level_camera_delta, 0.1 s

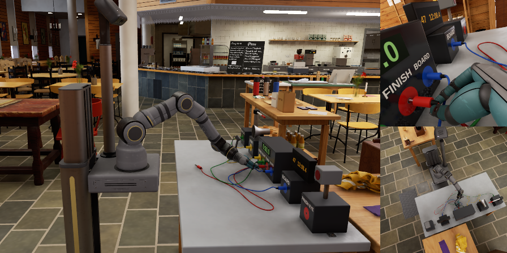R 325 544 1477, 86 50 6, 6 0 -100, 0, tips 13 32 104, 14 47 105, 5 37 57. Base. Camera 588, 0 23 97, 100 -2 0

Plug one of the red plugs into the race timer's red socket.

R506499501500500500500t501507498i501493498m500500498 B500500500
